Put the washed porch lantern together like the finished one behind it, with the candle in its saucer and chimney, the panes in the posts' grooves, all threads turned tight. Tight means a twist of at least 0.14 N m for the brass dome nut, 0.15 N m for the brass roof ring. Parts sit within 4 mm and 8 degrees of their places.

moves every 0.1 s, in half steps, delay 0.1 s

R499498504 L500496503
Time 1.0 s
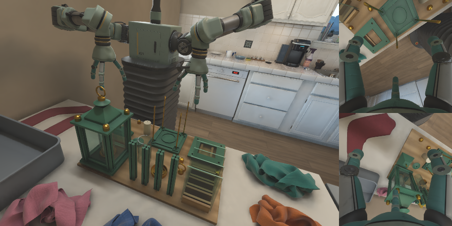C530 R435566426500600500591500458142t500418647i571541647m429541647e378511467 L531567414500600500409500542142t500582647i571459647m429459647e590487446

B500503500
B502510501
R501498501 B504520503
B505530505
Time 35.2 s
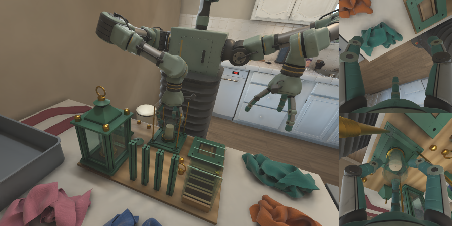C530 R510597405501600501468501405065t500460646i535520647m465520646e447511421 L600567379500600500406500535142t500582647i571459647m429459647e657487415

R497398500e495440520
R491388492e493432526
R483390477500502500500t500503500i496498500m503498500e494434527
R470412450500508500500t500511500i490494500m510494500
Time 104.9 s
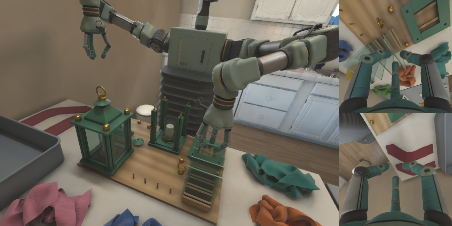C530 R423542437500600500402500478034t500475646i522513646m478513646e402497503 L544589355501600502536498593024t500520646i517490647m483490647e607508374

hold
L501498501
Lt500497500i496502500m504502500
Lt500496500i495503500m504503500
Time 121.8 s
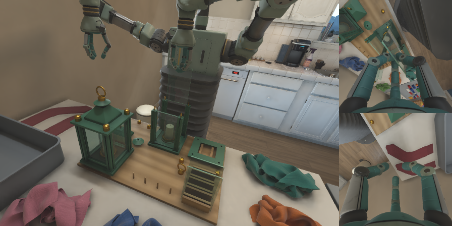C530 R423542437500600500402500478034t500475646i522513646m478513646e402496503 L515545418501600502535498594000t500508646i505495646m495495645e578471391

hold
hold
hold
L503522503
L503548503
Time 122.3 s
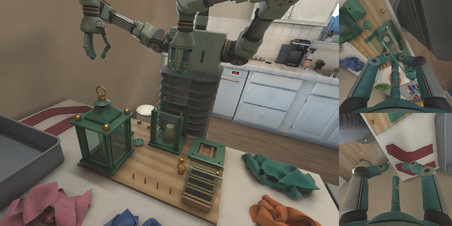C530 R423542437500600500402500478034t500475646i522513646m478513646e402496503 L515546418501600502535498594000t500508646i505495646m495495645e578472391

L501578501e474534479
L503594500e469544474
L503602500
L503604503499500501500
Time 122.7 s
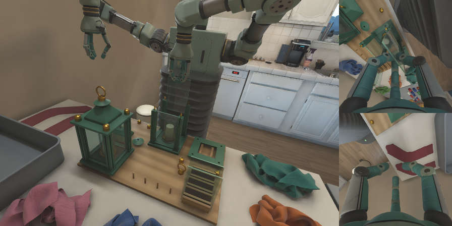C530 R423542437500600500402500478034t500475646i522513646m478513646e402496503 L515561418502600502535497594000t500508646i505495646m495495645e573480386

L503600503
L504592504
L504570504
L503548503
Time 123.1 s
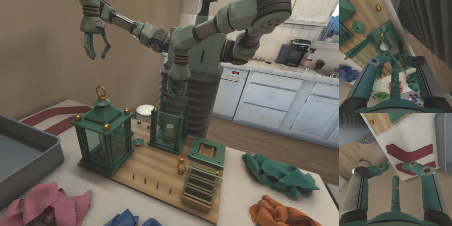C530 R423542437500600500402500478034t500475646i522513646m478513646e402496503 L515577418501600502535498594000t500508646i505495646m495495645e568488383

L503530500
L503522500
L504512501
hold
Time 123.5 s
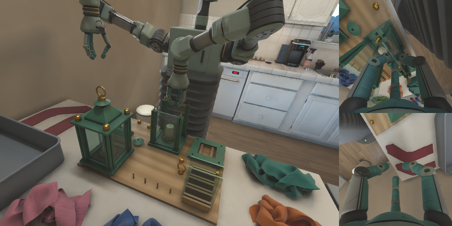C530 R423542437500600500402500478034t500475646i522513646m478513646e402496503 L515586418501600502535498594000t500508646i505495646m495495645e565494381

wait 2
Lt500489494i487508491m513508491
Lt500501500i499500500m501500500
Lt500501500i501499500m499499500
Lt500502500i502499500m498499500
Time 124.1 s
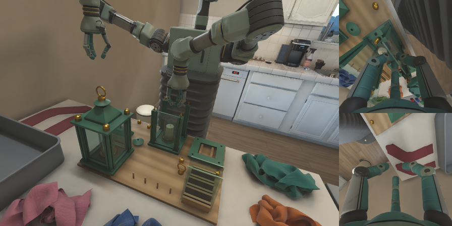C530 R423542437500600500402500478034t500475646i522513646m478513646e402496503 L515586418501600502535498594002t500510647i506495646m494495646e565494381

Lt500503499i503499499m497499499
Lt500508500i507497500m493497500
Lt500509500i509496500m491496501
Lt500506500
Lt500502500
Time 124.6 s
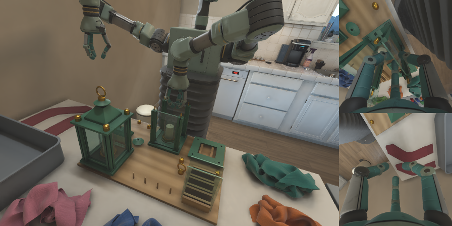C530 R423542437500600500402500478034t500475646i522513646m478513646e402496503 L515586418501600502535498594019t500519646i514491646m486491646e565494381

hold
Lm499500500
hold
hold
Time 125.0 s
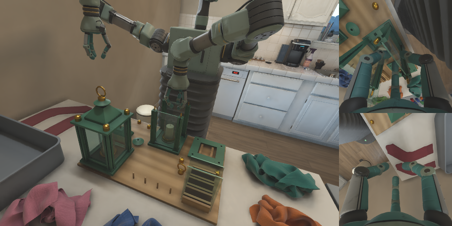C530 R423542437500600500402500478034t500475646i522513646m478513646e402496503 L515586418501600502535498594023t500520646i517490646m483490646e565494381

L501476501
L501452501
L504426496
L505416488500496500500
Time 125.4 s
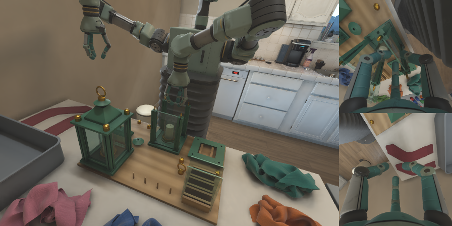C530 R423542437500600500402500478034t500475646i522513646m478513646e402496503 L515581418501600501535498594023t500520646i517490646m483490646e566492381

L509428473500476500500
L512452454500450500500
L518478430501422499500
L521492406501402499500
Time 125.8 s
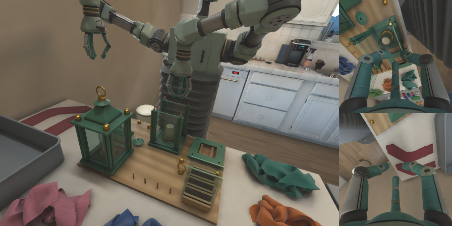C530 R423542437500600500402500478034t500475646i522513646m478513646e402496503 L517569410501600502509498600023t500520646i517490646m483490646e576485383

L524500394500392500500e555512488
L526502391499390499500
L526502391499388499500
L526502391499388499500
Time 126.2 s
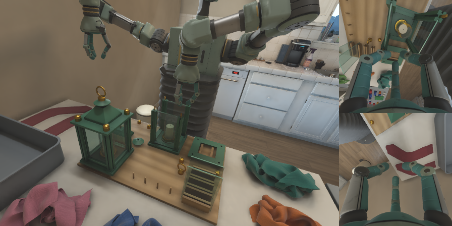C530 R423542437500600500402500478034t500475646i522513646m478513646e402496503 L520570393500600503451498587023t500520646i517490646m483490646e584486381

L525504390499388499500
L526504388499390499500
L526504388499390499500
L526502391499390499500
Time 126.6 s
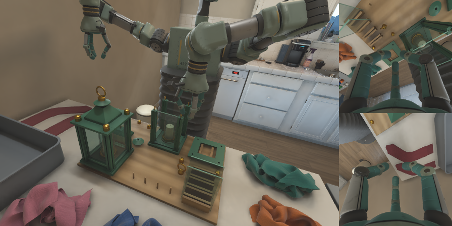C530 R423542437500600500402500478034t500475646i522513646m478513646e402496503 L525571370499600503404499527023t500520646i517490646m483490646e592491378

L526502391497388497500
L525502390497388497500
L525502390497388497500
L524502391497390497500e474522493
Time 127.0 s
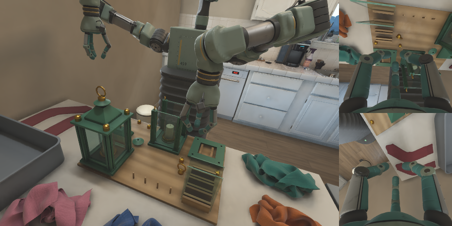C530 R423542437500600500402500478034t500475646i522513646m478513646e402496503 L529571349499600502410500457023t500520646i517490646m483490646e592495377

L524504400497390497500e467524492
L522506411496394499500e463526490
L518518427497416500500
L514534443497444500500
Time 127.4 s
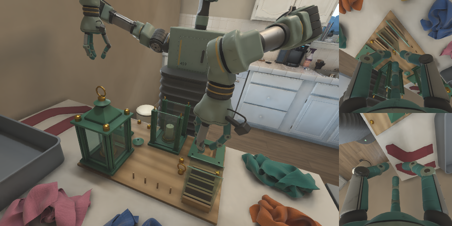C530 R423543437500600500402500478034t500475646i522513646m478513646e402497503 L532573332500600500454500411023t500520646i517490646m483490646e587499375

L510544466500472500500
L508548483
L505532494
L503514500
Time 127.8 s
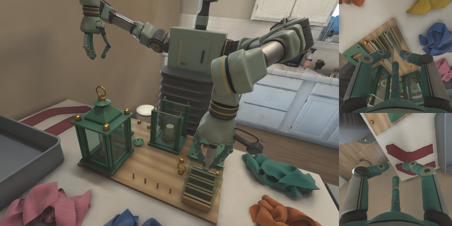C530 R423542437500600500402500478034t500475646i522513646m478513646e402497503 L533581327500600501465501406023t500520646i517490646m483490646e584505374

hold
hold
hold
L503498503
L503504503
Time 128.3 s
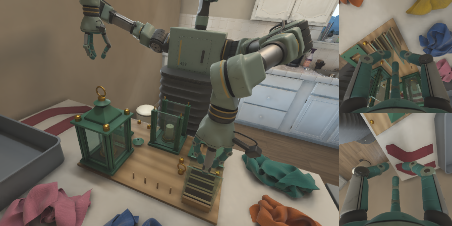C530 R423542437500600500402500478034t500475646i522513646m478513646e402497503 L533582327500600500465500406023t500520646i517490646m483490646e584506373

L503512503501502499500
L504524504
L503534503
L503538503501500499500
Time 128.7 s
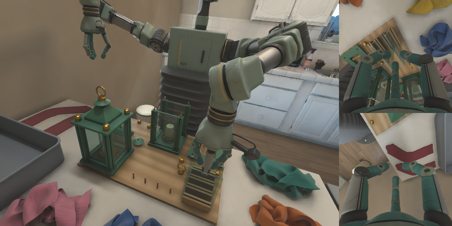C530 R423542437500600500402500478034t500475646i522513646m478513646e402497503 L533584327501600501464501407023t500520646i517490646m483490646e583507373

L504532501
L503520503500500500500
hold
hold
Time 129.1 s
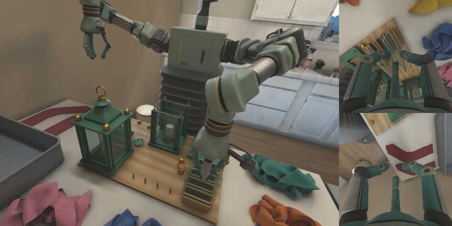C530 R423542437500600500402500478034t500475646i522513646m478513646e402497503 L533591327502600502464502407023t500520646i517490646m483490646e583511372

hold
Lt500495500i497502500m503502500
hold
Lt500495500i497502500m504502500
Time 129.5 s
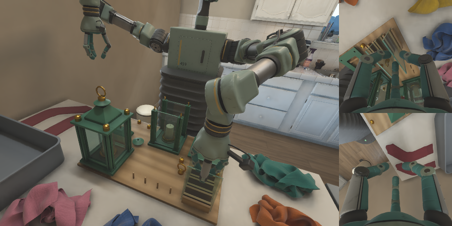C530 R423542437500600500402500478034t500475646i522513646m478513646e402497503 L533591327501600502464502407020t500517647i515490646m484491646e583511372

Lt500495500i497503500m504502500
Lt500495500i497502500m504502500
Lt500495500i497502500m504503500
Lt500495500i496502500m504503500
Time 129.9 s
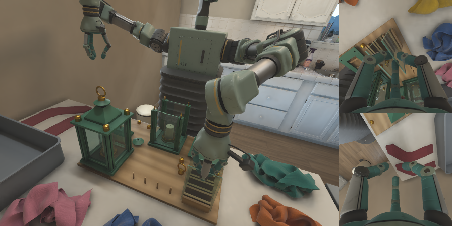C530 R423542437500600500402500478034t500475646i522513646m478513646e402497503 L533591327501600502464502407010t500511647i512493646m489493646e583511372

Lt500500499i496502500m504503500
Lt500501500i496503500m499500500
Li496503499m499500499
Li495503500
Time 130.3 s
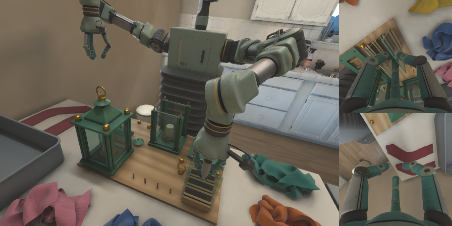C530 R423542437500600500402500478034t500475646i522513646m478513646e402497503 L533591327501600501464502407006t500512647i508495647m490494647e583511372

Li495503500
Lt500494497i495504496m506504497
Lt500485492i486510488m516509490
Lt500478486i478514480m524514482
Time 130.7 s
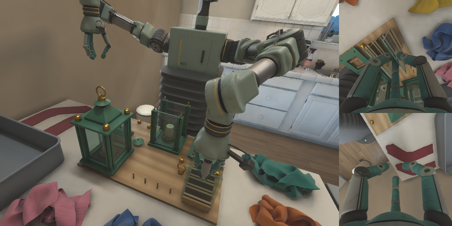C530 R423542437500600500402500478034t500475646i522513646m478513646e402497503 L533591327501600502464502407002t500511647i505496647m491495645e583511372

Lt500478486i477515479m524514481
Li477515480
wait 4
L504496501
hold
Li478516480
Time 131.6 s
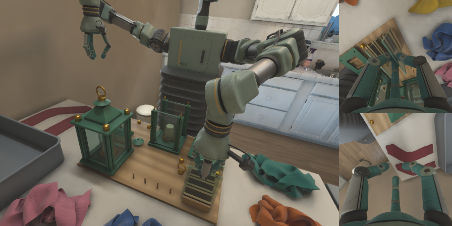C530 R423542437500600500402500478034t500475646i522513646m478513646e402497503 L533591327501600501464502407000t500509646i504496645m494496644e583511372

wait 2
L503474503
L503446503
L503410503
L503388506i477515480
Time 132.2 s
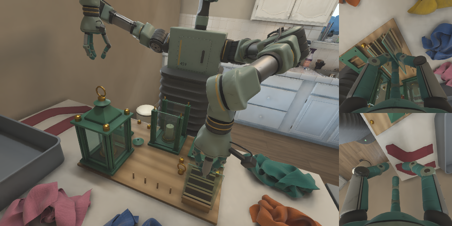C530 R423542437500600500402500478034t500475646i522513646m478513646e402497503 L533585327501600501464502407000t500509646i504496645m494496644e583507373

L502374504
L503372506
L502372510
L501376523500504500500
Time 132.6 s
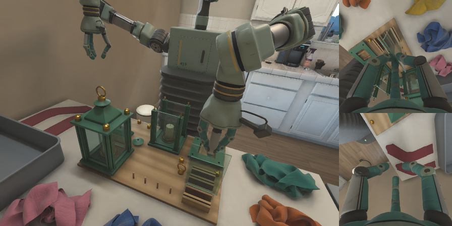C530 R423542437500600500402500478034t500475646i522513646m478513646e402497503 L533566327501600501464502407000t500509646i504496645m495496644e583498376

L496390548500524500500
L493410575501548501500
L492434601501566501500
L491452614501574501500
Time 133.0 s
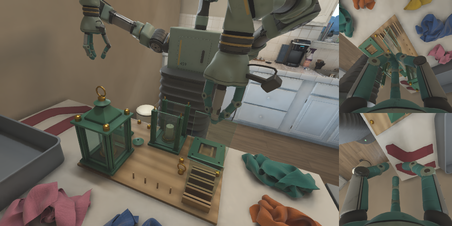C530 R423542437500600500402500478034t500475646i522513646m478513646e402497503 L532545337501600501448502415000t500509646i504496645m495496644e587483383

L488464622501576501500
L487470624501576501500
L489470625501576501500e524462527
L489470625501576501500
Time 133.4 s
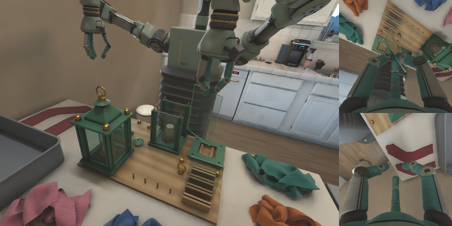C530 R423542437500600500402500478034t500475646i522513646m478513646e402497503 L529539358501600501414501449000t500509646i504496645m495496644e594475388

L487470624501576501500
L487470624501576501500
L490474618500582503500
L491482611500584503500
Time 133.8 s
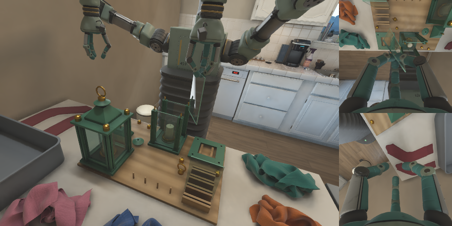C530 R423542437500600500402500478034t500475646i522513646m478513646e402496503 L527533381501600500400501495000t500509646i504496645m495496644e596469393

L492508601500568503500
L492534585501546501500
L497552557501524501500
L498554528
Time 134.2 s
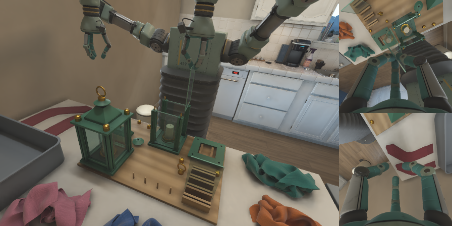C530 R423542437500600500402500478034t500475646i522513646m478513646e402496503 L525535397500600499405500532000t500509646i504496645m495496644e595469393

L502536510
hold
L503500503500498500500
L503496503
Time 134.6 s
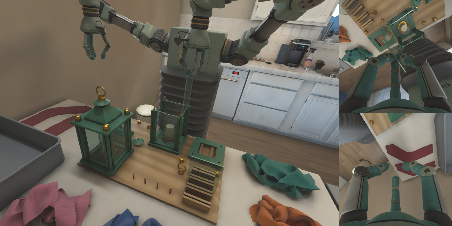C530 R423543437500600500402500478034t500475646i522513646m478513646e402496503 L524543400499600500407499536000t500509646i504496645m495496644e594472390

hold
hold
L503500500
L506502500500498503500
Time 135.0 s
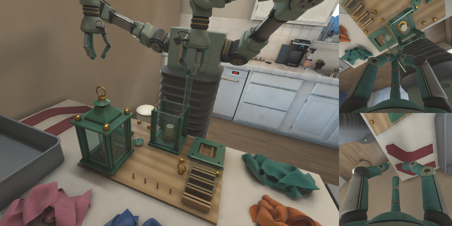C530 R423542437500600500402500478034t500475646i522513646m478513646e402496503 L524542400500600500406500535000t500509646i504496645m495496644e593472390

L504506501
L504508501
hold
hold
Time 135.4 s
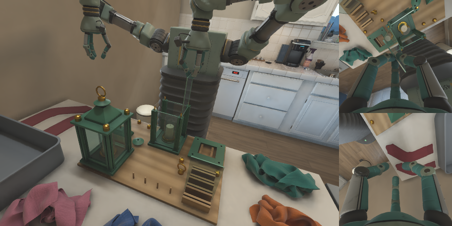C530 R423542437500600500402500478034t500475646i522513646m478513646e402496503 L525544400499600500406499534000t500509646i504496645m495496644e594473389

hold
L503522503e494508495
L503548503e489520485
L504578501e482536472
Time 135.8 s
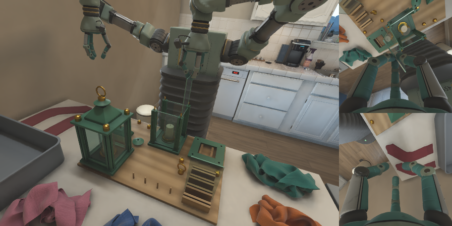C530 R423542437500600500402500478034t500475646i522513646m478513646e402497503 L524548400499600500406499535000t500509646i504496645m495496644e593474388

L503592500e479546467
L504602501
L503604503
L503600503
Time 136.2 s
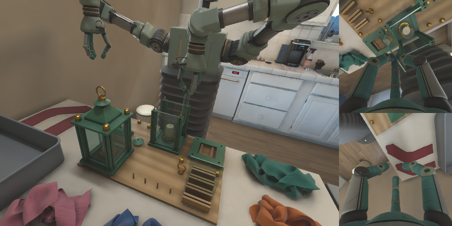C530 R423543437500600500402500478034t500475646i522513646m478513646e402496503 L525566400499600500406499535000t500509646i504496645m495496644e589483382

L503592503
L503572503
L504548501
L504530501
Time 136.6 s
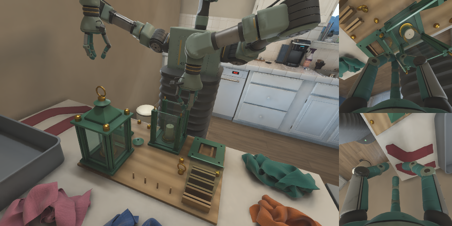C530 R423542437500600500402500478034t500475646i522513646m478513646e402496503 L524581400499600500406499535000t500509646i504496645m495496644e585492378

L504522501
L503512503
hold
hold
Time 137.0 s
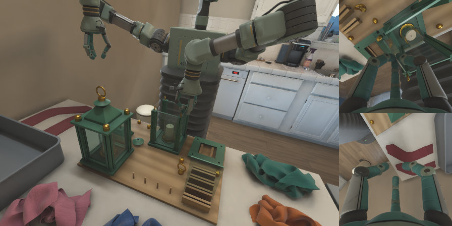C530 R423542437500600500402500478034t500475646i522513646m478513646e402496503 L525584400499600500406499535000t500509646i504496645m495496644e585494377

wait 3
L503500500
hold
hold
Lt500489494i487508491m512507492
Lt500501500i499500500m501500500
Lt500502500i501499500m499499500
Lt500502500i502499500m498499500
Lt500503499i503499499m497499499
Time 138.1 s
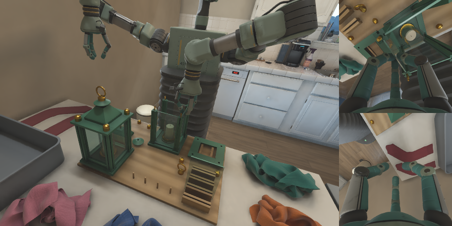C530 R423542437500600500402500478034t500475646i522513646m478513646e402496503 L525584400499600500406499534003t500512646i506495646m493495645e585494377

Lt500508500i508496500m493497500
Lt500508500i509496500m493497501
Lt500505501i508496501m494497502
Lm496498502
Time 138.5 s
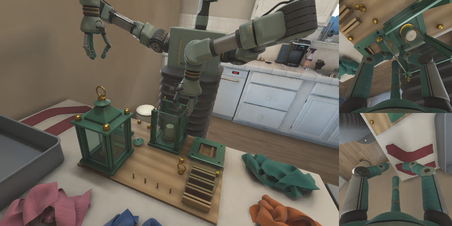C530 R423542437500600500402500478034t500475646i522513646m478513646e402496503 L525584400499600500406499534020t500520646i515491646m486492645e585494377

hold
L501498501m498499501
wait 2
L503474503
L504448501
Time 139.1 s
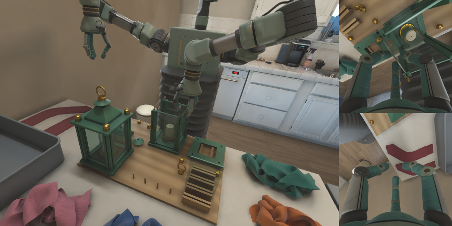C530 R423542437500600500402500478034t500475646i522513646m478513646e402496503 L524584400499600500406499535023t500520647i516490646m483490647e584494377

L505422494
L508414483500496500500
L511432456500470500500
L517460428500442500500
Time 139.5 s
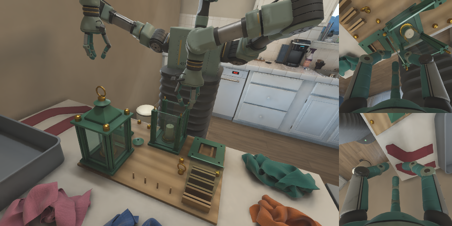C530 R423542437500600500402500478034t500475646i522513646m478513646e402496503 L525573399498600500406499534023t500520647i516490646m483490647e588488380

L523488401500420500500e537506498
L526502383500414500500e532514494
L527508376500410500500
L529508377501410499500
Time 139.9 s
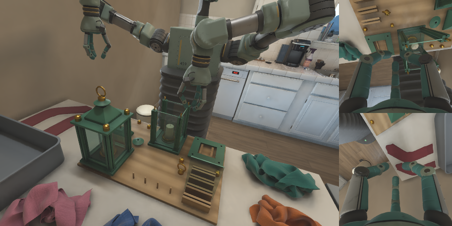C530 R423542437500600500402500478034t500475646i522513646m478513646e402496503 L528568382499600500400499492023t500520647i516490646m483490647e596487381

L529510377501410499500
L529508377499410499500
L529508377499410499500
L527512381499412499500
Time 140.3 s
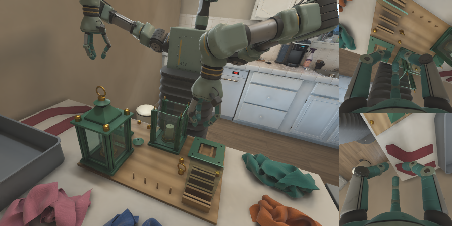C530 R423542437500600500402500478034t500475646i522513646m478513646e402496503 L532570359499600501421500439023t500520647i516490646m483490647e598492378

L522524399499424499500
L519538423499442499500
L512548454499466499500
L506550478
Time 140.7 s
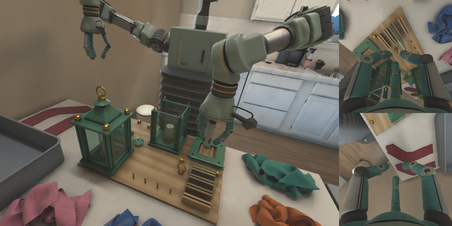C530 R423542437500600500402500478034t500475646i522513646m478513646e402496503 L536576339500600501461501408023t500520647i516490646m483490647e594500375

L504534496
L504516501
L503500503499500501500
L503498503
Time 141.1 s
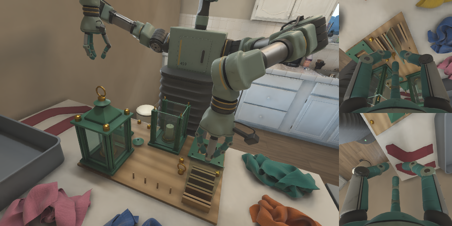C530 R423542437500600500402500478034t500475646i522513646m478513646e402496503 L537582337501600500465500406023t500520647i516490646m483490647e594503374

hold
L503500500
L503508500501500499500
L503518500503502500500
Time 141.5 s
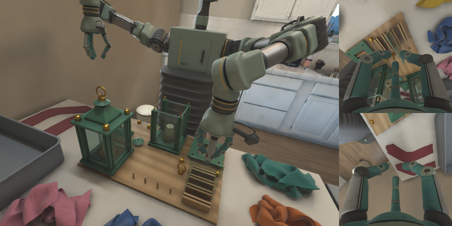C530 R423542437500600500402500478034t500475646i522513646m478513646e402496503 L537582337500600500465500406023t500520647i516490646m483490647e594503374

L504530501
L504536501
L504534501500500500500
L501526501
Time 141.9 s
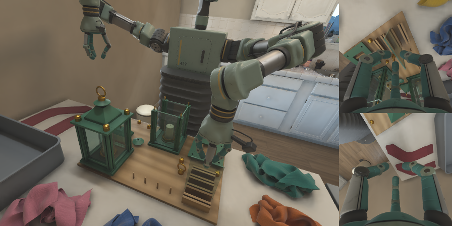C530 R423542437500600500402500478034t500475646i522513646m478513646e402496503 L537588337500600502464502407023t500520647i516490646m483490647e593506373

L501514501
hold
hold
Lt500496500i498502501m504502500
